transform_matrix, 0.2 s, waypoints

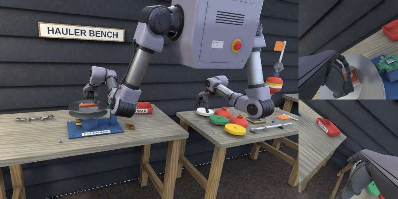R 330 -290 143, 0 0 -100, 100 0 0, 96, tips 15 -12 123, 26 105 124, 5 106 125, -16 106 122, -40 102 103. L 501 367 162, 0 0 -100, -98 -18 0, 4, tips 16 -32 108, 22 -59 110, 5 -45 63, -12 -43 55, -28 -40 50. Base. Camera -671 551 580, 86 -40 -31, -40 -92 8
right matrix: 0.000 1.000 0.000 0.330 1.000 0.000 0.000 -0.290 0.000 0.000 -1.000 0.143; gripper: 0.096; thumb: 0.015 -0.012 0.123; index: 0.026 0.105 0.124; middle: 0.005 0.106 0.125; ring: -0.016 0.106 0.122; little: -0.040 0.102 0.103
left matrix: 0.176 -0.984 -0.001 0.501 -0.984 -0.176 -0.002 0.367 0.002 0.001 -1.000 0.162; gripper: 0.004; thumb: 0.016 -0.032 0.108; index: 0.022 -0.059 0.110; middle: 0.005 -0.045 0.063; ring: -0.012 -0.043 0.055; little: -0.028 -0.040 0.050
base: 0.000 0.000 0.000

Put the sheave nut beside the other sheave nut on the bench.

right matrix: 0.000 1.000 -0.001 0.330 1.000 0.000 0.000 -0.290 0.000 -0.001 -1.000 0.143
left matrix: 0.215 -0.977 0.000 0.501 -0.977 -0.215 -0.002 0.367 0.002 0.001 -1.000 0.174; gripper: 0.000; thumb: 0.017 -0.039 0.105; index: 0.021 -0.051 0.106; ring: -0.012 -0.042 0.056
